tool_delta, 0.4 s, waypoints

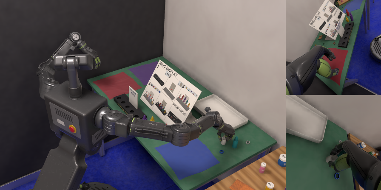R 473 1309 1367, 0 100 0, 96 0 26, 19, tips 15 29 124, 23 64 125, 6 63 125, -10 40 61, -20 39 55. L -329 1139 1872, -1 100 -1, -98 -1 21, 36, tips 14 -22 124, 21 -72 125, 4 -73 125, -10 -38 59, -21 -38 54. Base. Camera 1347, 0 59 81, 100 -1 0

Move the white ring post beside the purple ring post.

R500500492500500500486t501509497i499494498m500496498r500500497l500501497 L500500500500500500499t500501500i500500500m500500500r500500500l500500500 B500500500
